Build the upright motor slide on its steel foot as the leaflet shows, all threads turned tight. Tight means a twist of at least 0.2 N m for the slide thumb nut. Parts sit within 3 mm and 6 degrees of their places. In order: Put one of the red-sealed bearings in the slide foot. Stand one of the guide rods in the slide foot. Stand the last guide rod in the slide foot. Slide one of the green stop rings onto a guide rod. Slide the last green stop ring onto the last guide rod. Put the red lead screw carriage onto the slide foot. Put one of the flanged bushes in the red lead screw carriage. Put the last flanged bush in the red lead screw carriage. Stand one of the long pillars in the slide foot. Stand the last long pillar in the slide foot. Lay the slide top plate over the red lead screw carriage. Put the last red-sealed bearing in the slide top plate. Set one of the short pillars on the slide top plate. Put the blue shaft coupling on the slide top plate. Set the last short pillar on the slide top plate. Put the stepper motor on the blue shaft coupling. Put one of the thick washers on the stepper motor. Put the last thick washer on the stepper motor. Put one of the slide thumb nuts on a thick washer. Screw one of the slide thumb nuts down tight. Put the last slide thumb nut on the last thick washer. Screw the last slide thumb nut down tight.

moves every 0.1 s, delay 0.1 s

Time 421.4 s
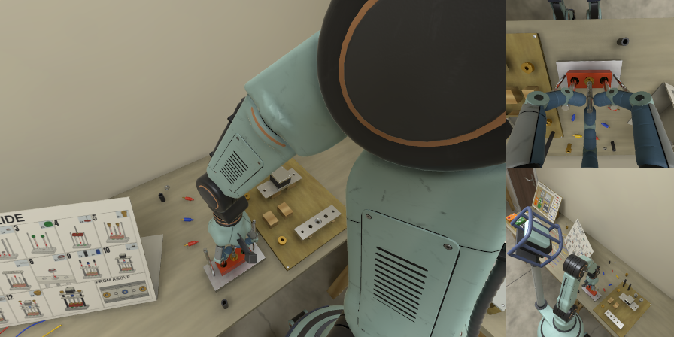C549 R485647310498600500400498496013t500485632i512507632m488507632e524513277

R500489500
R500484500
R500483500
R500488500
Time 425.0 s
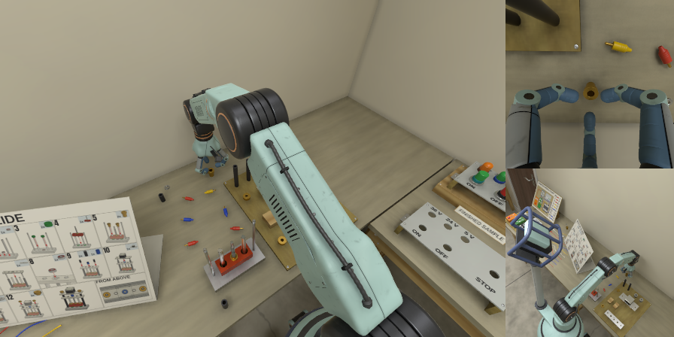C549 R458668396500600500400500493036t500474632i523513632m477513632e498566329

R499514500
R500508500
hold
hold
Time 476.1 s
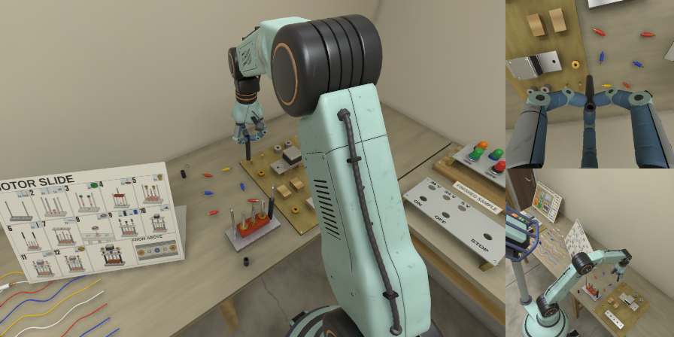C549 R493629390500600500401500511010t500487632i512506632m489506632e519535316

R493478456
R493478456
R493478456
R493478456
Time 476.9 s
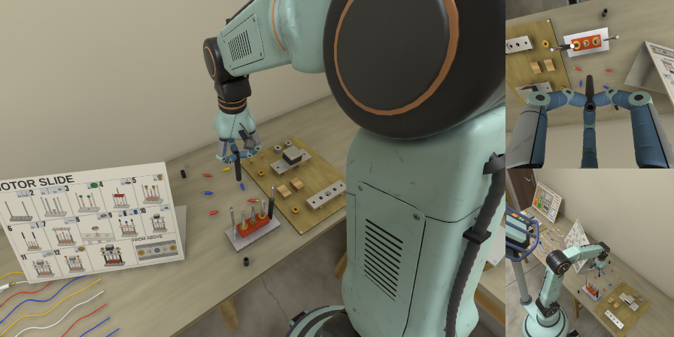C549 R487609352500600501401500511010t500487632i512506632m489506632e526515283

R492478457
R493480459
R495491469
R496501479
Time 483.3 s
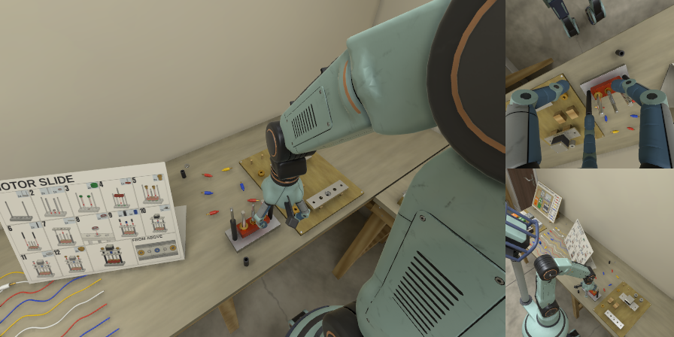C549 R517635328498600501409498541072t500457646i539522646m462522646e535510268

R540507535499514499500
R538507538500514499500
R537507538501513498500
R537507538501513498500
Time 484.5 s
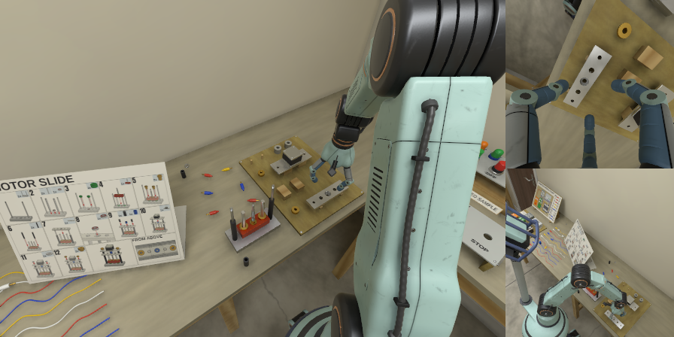C549 R561651370500600499444501583072t500456647i538522646m462522646e545526310

R502519502
R500507501
hold
hold
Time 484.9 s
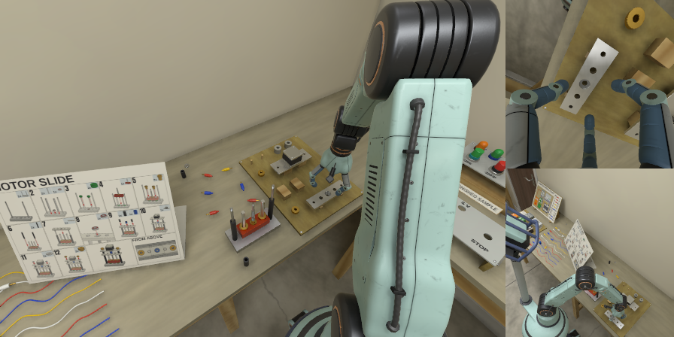C549 R561658371500600500445500583072t500456647i538522646m462522646e546531316

hold
R501509500
R501518501
R501522501
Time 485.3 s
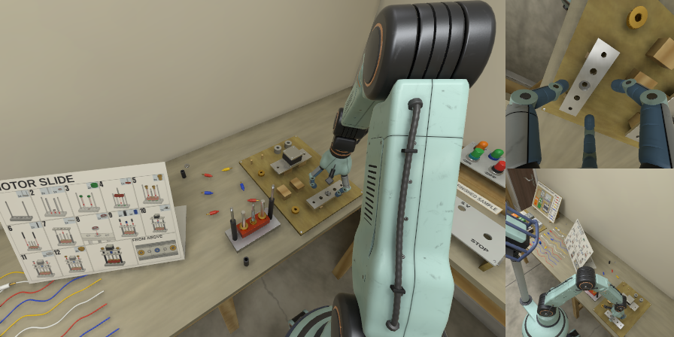C549 R562661372500600500445500583072t500456647i538522646m462522646e546532317

R501522500
R500517500
R500512500
R500506500
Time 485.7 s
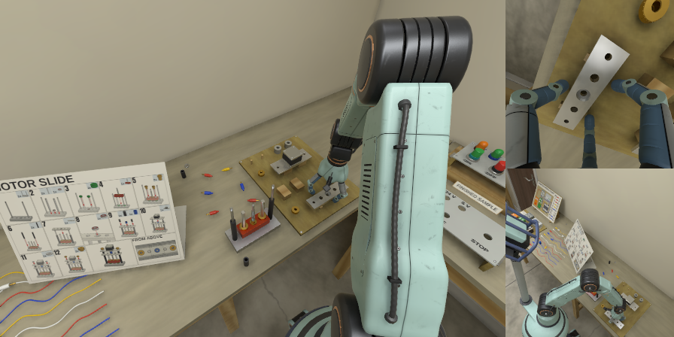C549 R562669372500600500445500583072t500456647i538522646m462522646e547536322

hold
hold
Rt500511500i491494500m509495500
Rt500509504
Rt500508504
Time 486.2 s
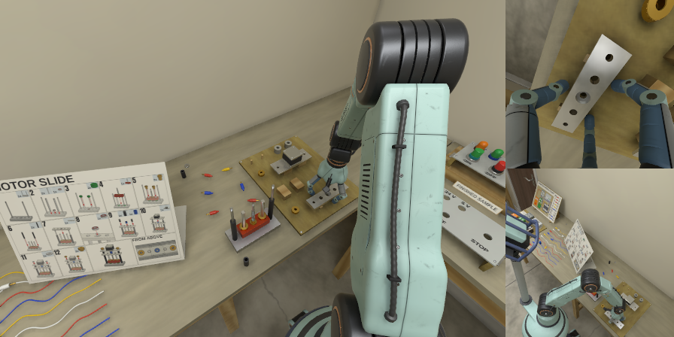C549 R562670372500600500445500583069t500458647i537521647m463521646e548537322

Rt500509503i496498500m504498500
Rt500509503i495497500m505497500
Rt500510502i494496499m506496500
Rt500514500i493493499m506493500
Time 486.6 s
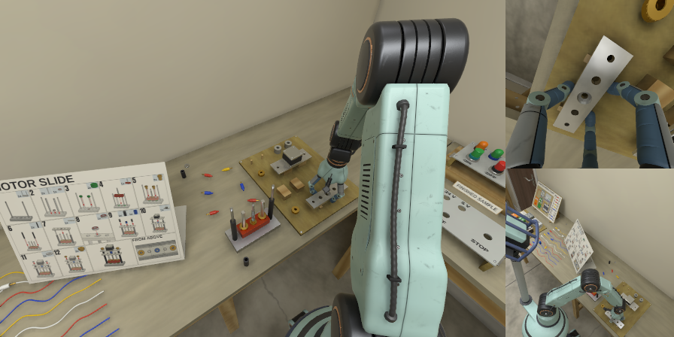C549 R562670372500600500445500583055t500465652i530519647m470519647e548537322

Rt500515498i494491498m505491499
Ri495489498m504489498
Ri496487496m504488496
hold
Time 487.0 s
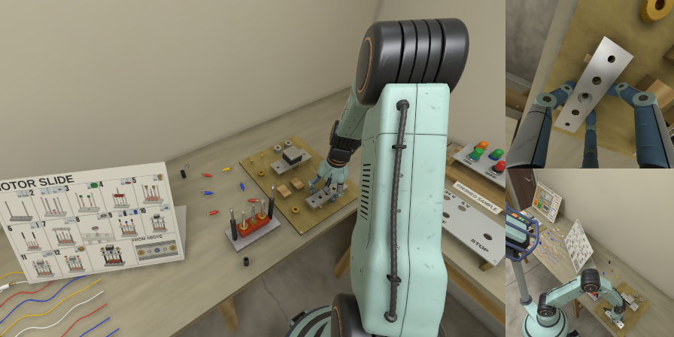C549 R562670372501600500445500583052t500466654i528519647m471519648e548537322

hold
R498488500
R493475500
R481467500
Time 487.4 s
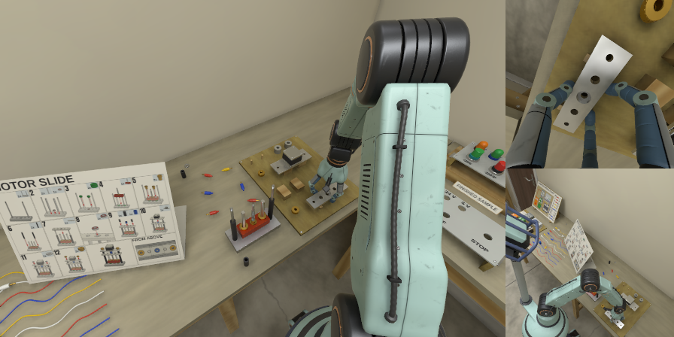C549 R561668372500600500445500583051t500465655i528516646m472517646e547536321

R469466500499500500500
R460470500
R456475501499500500500
R455478501499500500500
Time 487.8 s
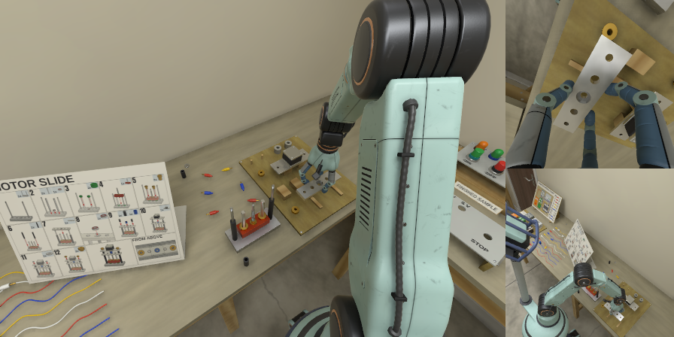C549 R549654372501600500445501583051t500464655i528516646m472517646e540529313

R454478501499500499500
R454478500
R454478500499500500500
R454477501
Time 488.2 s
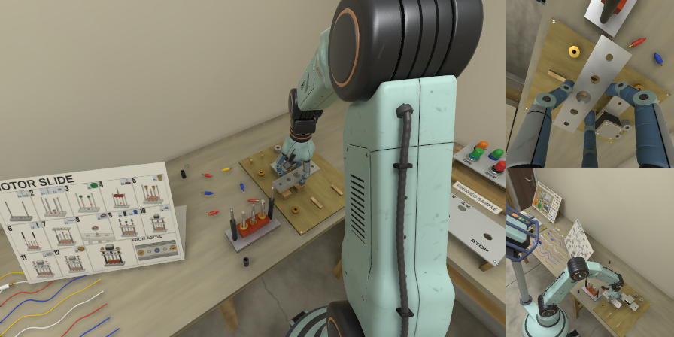C549 R529645371502600498445502583051t500464655i528516646m472517646e532525307

R455478499499500500500
R457477493
R459476485499500500500
R465475474
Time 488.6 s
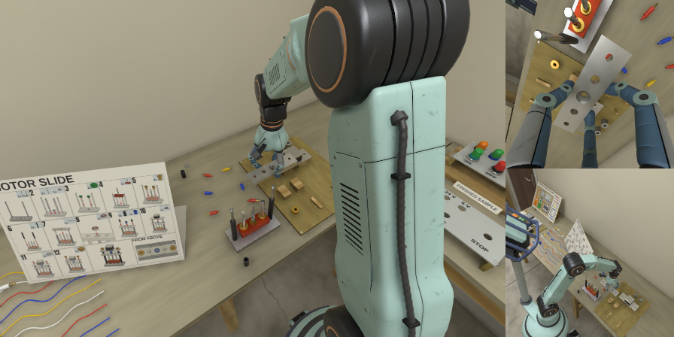C549 R509635370502600497445504583051t500464655i528516646m472517646e526523302

R473475466499500500500
R479477461
R482481461499500500500
R487493469
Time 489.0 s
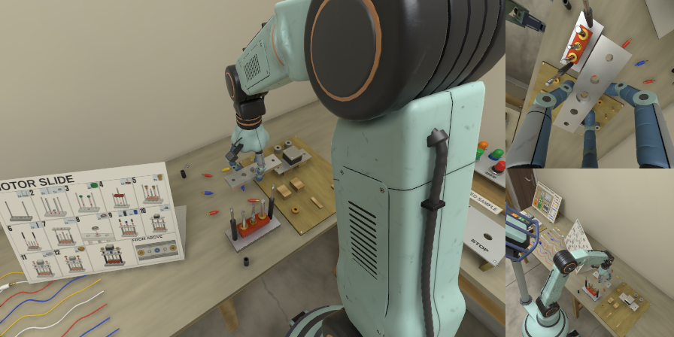C549 R496624356503600497445504583051t500464655i528516646m472517646e525517290

R492505480
R496508491
R499503498499500500500
R500500500
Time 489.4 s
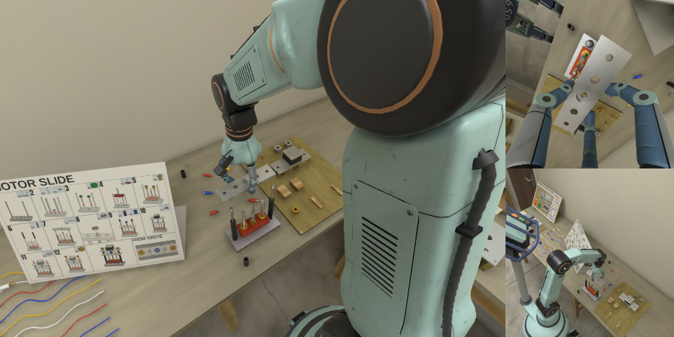C549 R492624346503600496445505583051t500464655i528516646m472517646e526515284

hold
hold
R504502494499500500500
R509504487498500499500
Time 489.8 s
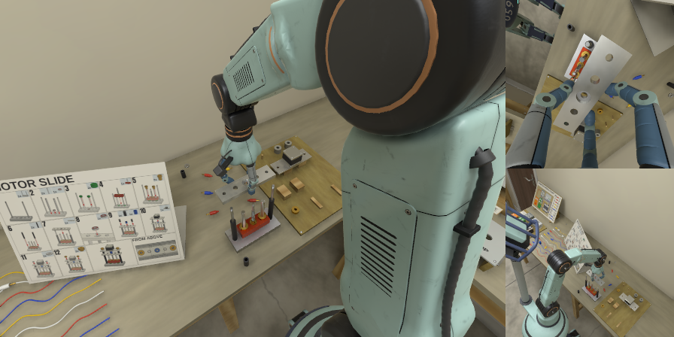C549 R492624346503600495445506583051t500464655i528516646m472517646e525515285

R511504485
R510504487499500499500
R506505492
R502505497
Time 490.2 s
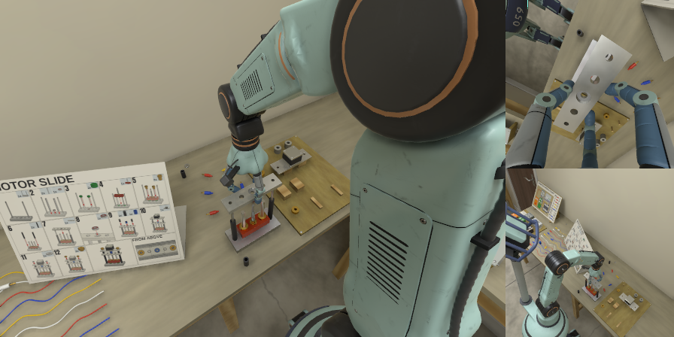C549 R497627340504600493445508583051t500464655i528516646m472517646e527514282

R500506499
R500506500
R500504500
hold
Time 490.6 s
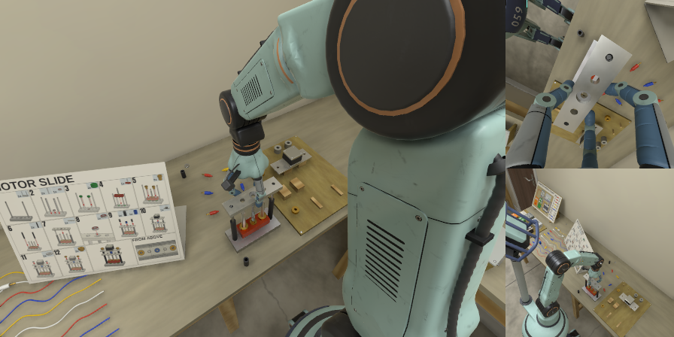C549 R497629340505600493445508583051t500464655i528516646m472517646e527515283

hold
hold
R500510500
R500521500
R500523500
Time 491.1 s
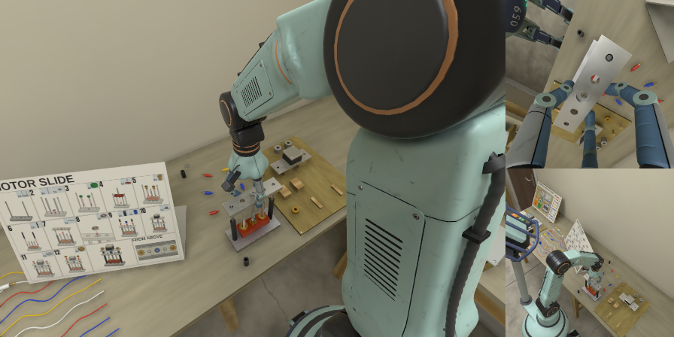C549 R497631340505600493445508583051t500464655i528516646m472517646e526515284

R500520500
R500515499
R500512499
R500510500
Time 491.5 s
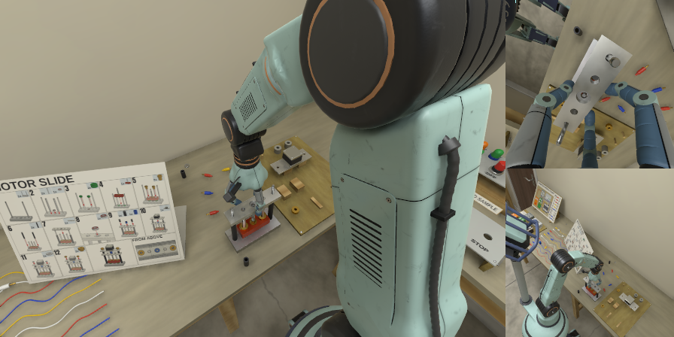C549 R497640340505600493445508583051t500464655i528516646m472517646e523517289

R500510500
R500506500
hold
hold
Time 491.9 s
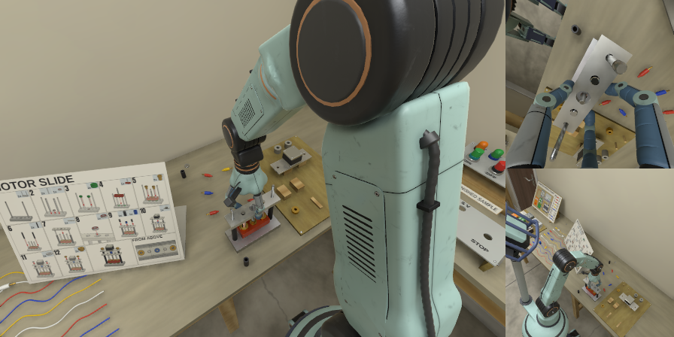C549 R497644340505600493445508583051t500464655i528516646m472516646e522519291

Rt500497499i509505500m490505500
Rt500486498i513508501m487508501
Rt500492497i515509502m485509502
Rt500492496i515509500m486508500
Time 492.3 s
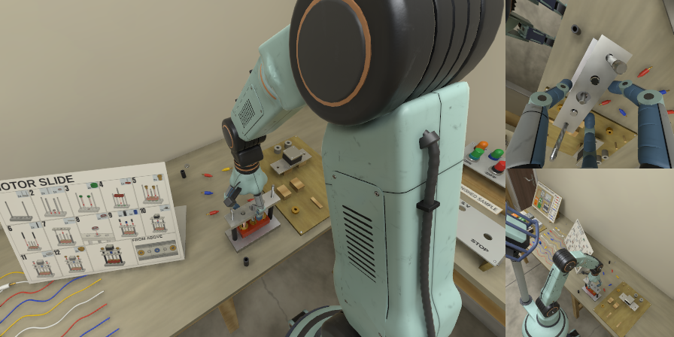C549 R497644340505600493445508583070t500457653i537521646m463522647e522519292

Rt500492495i507504499m493504499
Rt500491495i501501499m499501499
Rt500495497i498499500m502499500
Rt500500498
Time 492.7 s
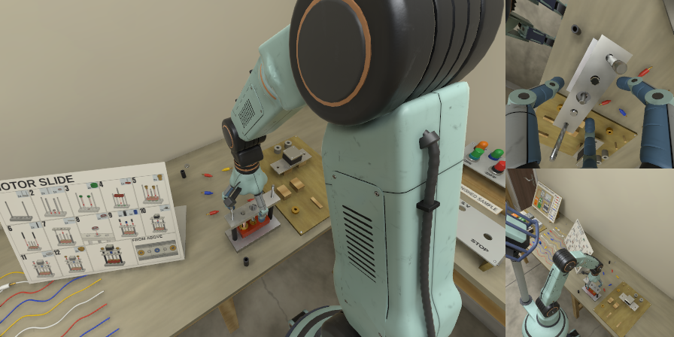C549 R497644340505600493445508583089t500447648i545526646m455527646e522519292

hold
Rt500502500i499499500
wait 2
R500493500
R500486500
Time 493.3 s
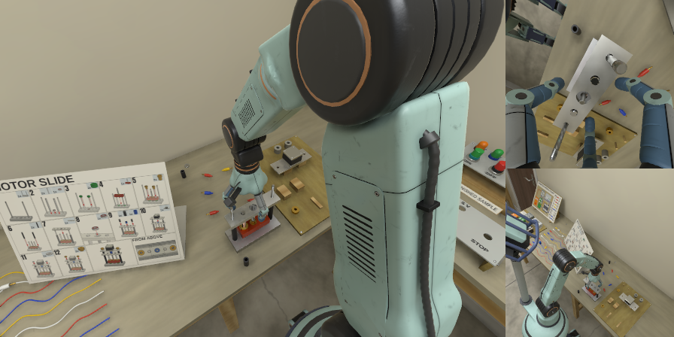C549 R497644340505600493445508583085t500449647i544525646m456526647e522519291

R500482500
R500483500
R500490500
hold
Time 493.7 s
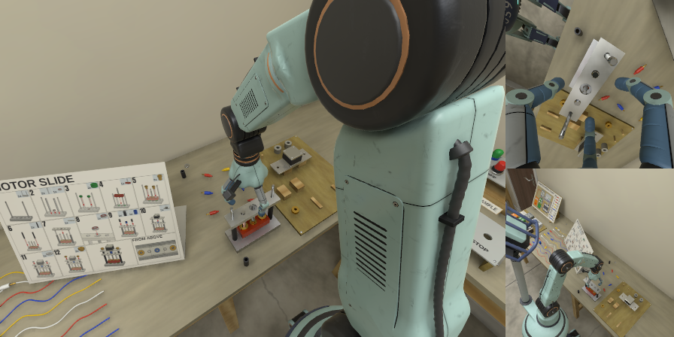C549 R497637340504600494445508583085t500449647i544525646m456526647e524517287

hold
R494492496500499500500t500506500i495497500m505497500
R487486490500497500500t500512494i489494494m510494494
R475493481500494501500t500512492i490494492m510494493
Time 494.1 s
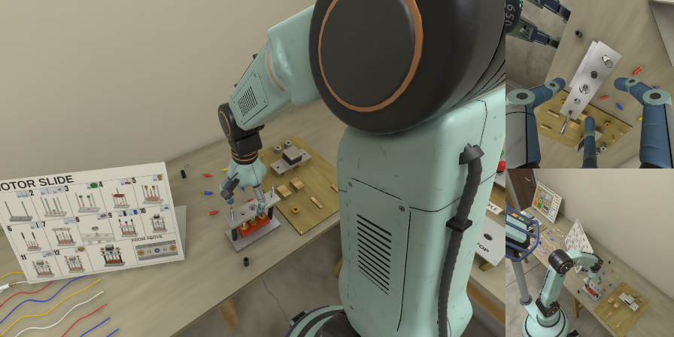C549 R495634339505600493444508583080t500453647i541524646m458524647e525516286

R464504474500491501500t500511489i488493487m511493487
R459510471500489501500t500512491i490494491m510494490
R458511470500489501500i490494495m510494494
R459510470500490502500i497498498m505497498
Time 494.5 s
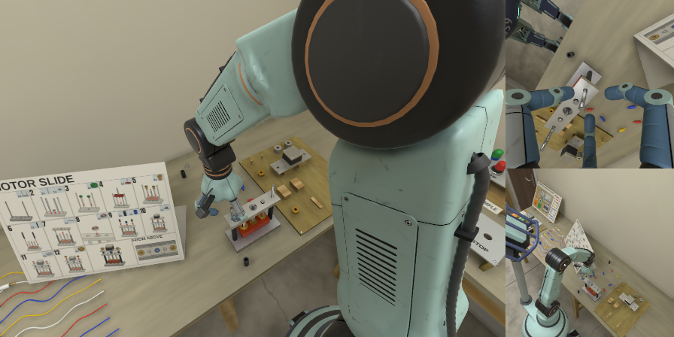C549 R480636327505600495433507574046t500469634i526515634m473516634e522516283

R459510470500490502500t500502499i496498499m505497499
R459510470500489502500t500503499
R459510470500489502500t500495503i496498499m503498499
R459511470500490502500t500503498i489494495m510494495
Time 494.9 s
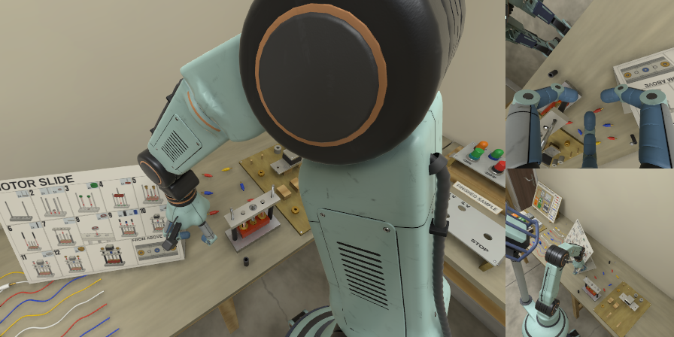C549 R462640314504600496422506563035t500474633i522513632m479512633e514518282

R458511470499490502500t500504498i497498499m503498499
R458511470499489501500t500510495i494497497m506496497
R459510471500489501500t500502501i505503503m495503503
R459510470500489502500
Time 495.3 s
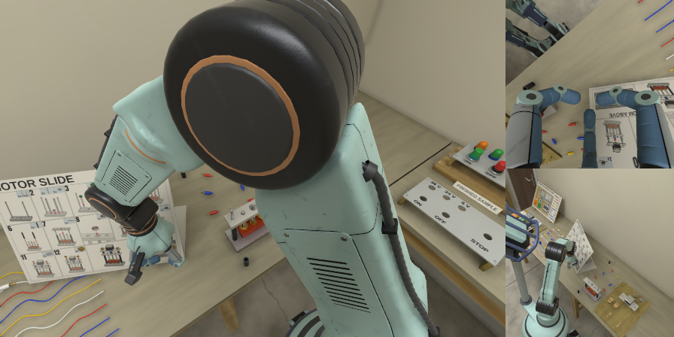C549 R444645300504600496413505549022t500479630i515509630m485509630e502522281

R459510470500490502500t500497502
R459511470500490502500
R459511470500490502500
R459510470500489501500
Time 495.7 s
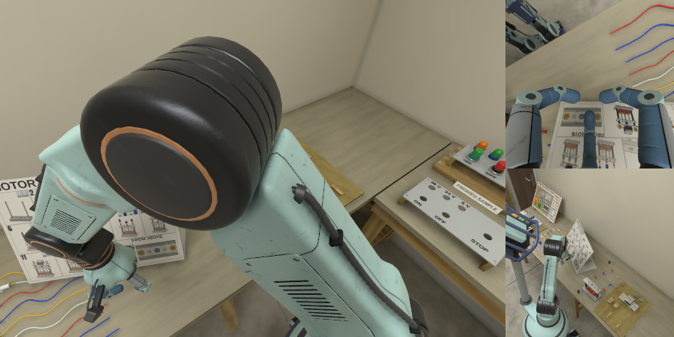C549 R426650287502600497406503535032t500476633i520512633m479512633e490529277

R459510470500489501500
R458511470500490502500
R459511470500490502500
R459510471500489501500
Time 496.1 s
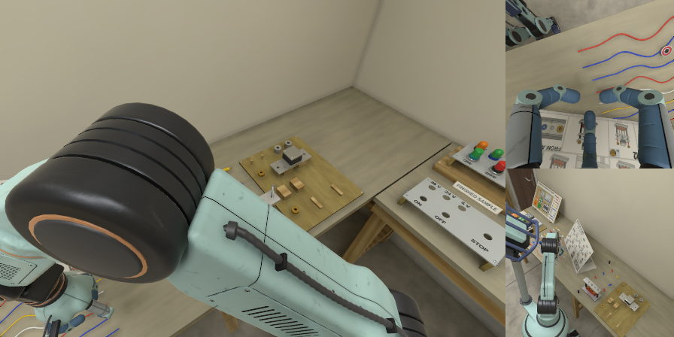C549 R408654273502600498402502520032t500476633i520512633m479512633e477538272

R459510471501489501500
R458511470501490502500
R459511469500490502500
R460511471500490501500
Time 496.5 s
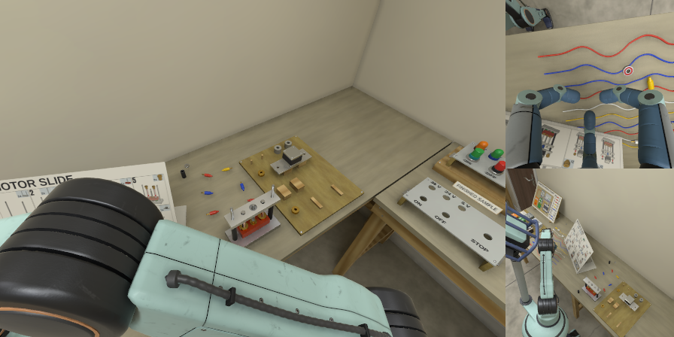C549 R389659260501600499400501504032t500476633i521512633m479512633e465551264

R463514473500490501500
R474520481500493501500
R485522490500497501500
R494514497500499501500
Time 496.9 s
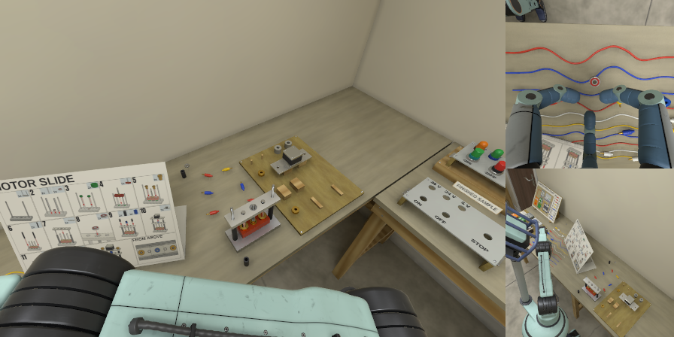C549 R376666250501600500400501491032t500476633i521512633m479512633e456567257

R499505499
hold
hold
hold
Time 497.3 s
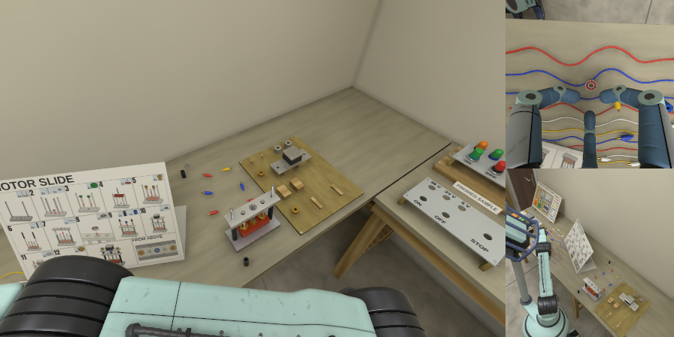C549 R375668249500600500400500491032t500476633i521512633m479512633e454571256

R500507498
R501515496
R502520495
R502519496
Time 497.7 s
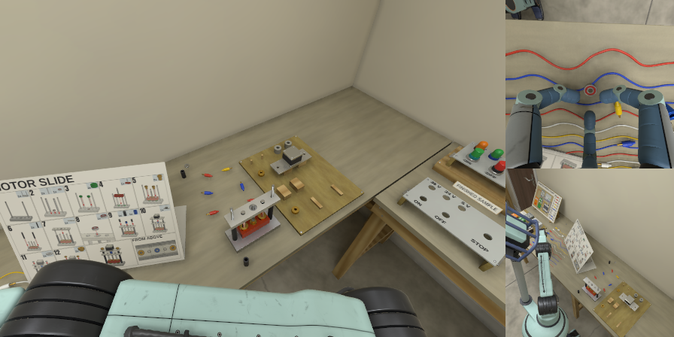C549 R376673248500600500400500491032t500476633i521512633m479512633e454572256

R501515497
R500510499
R500505500
hold
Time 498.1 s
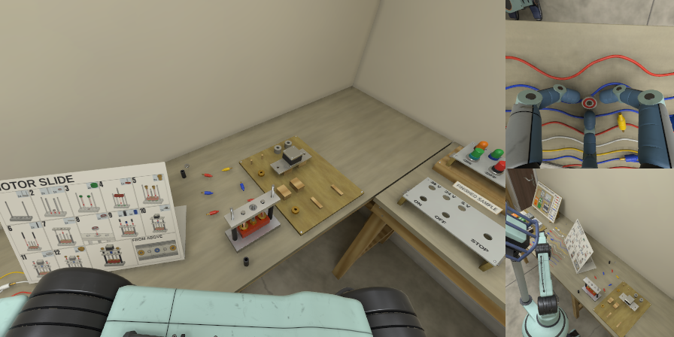C549 R376678247500600500400500491032t500476633i521512632m479512632e453576255

hold
Rt500506500i496497500m504498500
hold
Rm504498500
Rt500503500i496498500m504498500
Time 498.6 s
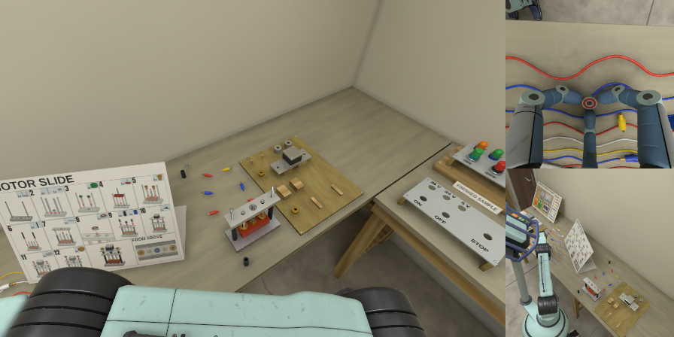C549 R376678247500600500400500491025t500480632i518510632m482511632e453576255

Rt500503500i496498500m504498500
Rt500503500m504498500
Rt500500499i498499499m502499499
Rt500504497i493496495m507496495
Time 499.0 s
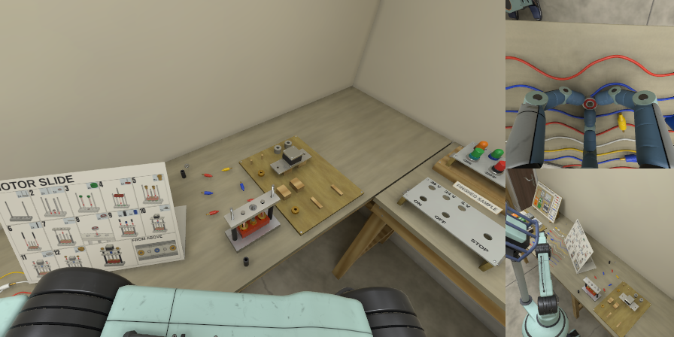C549 R376678247500600500400500491019t500483633i515509633m485509633e453576255

Rt500508494i488493491m512493491
Rt500509494i487493491m512493491
R501494501
R504482503
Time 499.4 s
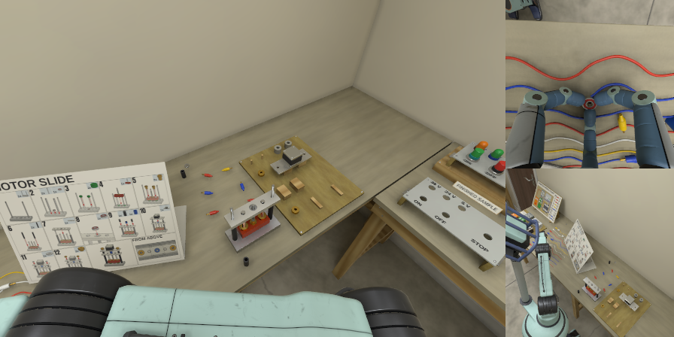C549 R376679247500600500400500491016t500484631i515508631m486508631e453576255

R513473510
R526473519m511493492
R535477526
R540480529
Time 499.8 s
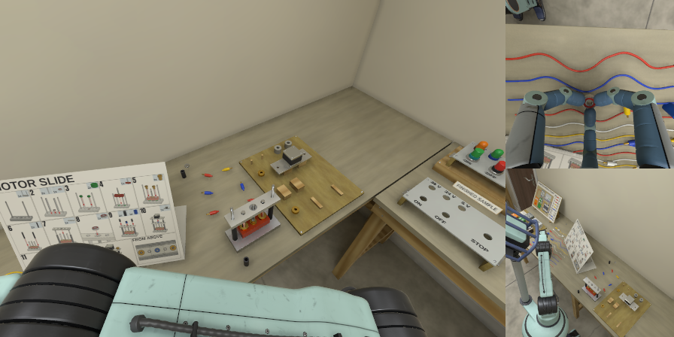C549 R382669251500600500400500491016t500484632i514507631m486508631e458564258

R540482529
R540483529
R540483529
R540483529
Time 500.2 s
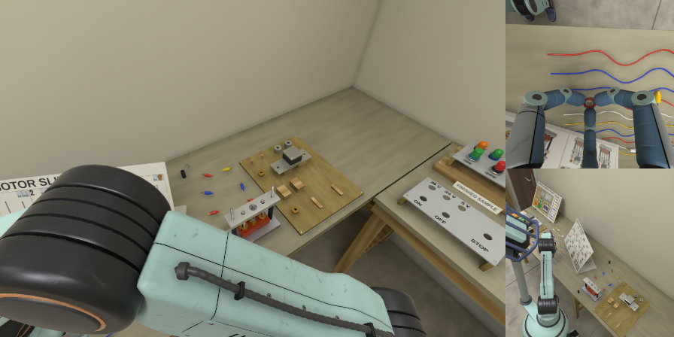C549 R399661264499600500400499491016t500484632i514507631m486508631e469546266

R540483529
R540483530
R540483529
R540483529
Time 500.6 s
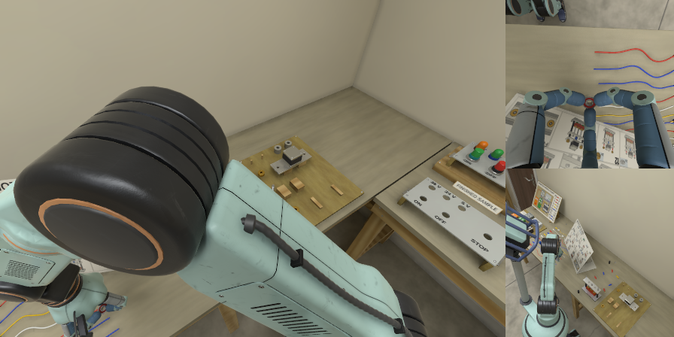C549 R417654278499600500400499491016t500484632i514507631m486508631e482533273

R540482529
R539482529
R540483530
R540483530i489494492m511492492
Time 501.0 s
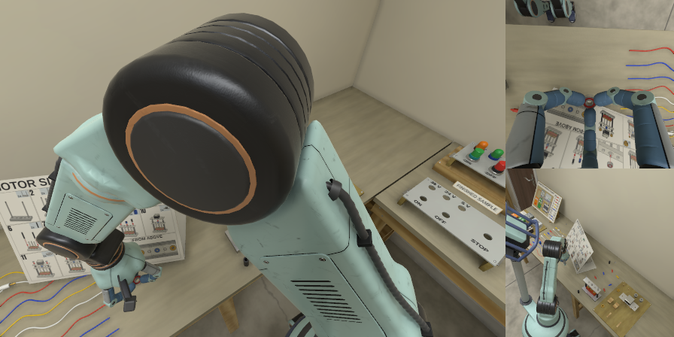C549 R434646290499600500400499491016t500484632i514507631m486508631e497524277

R540483529
R539483529
R539483529
R540483529500500499500
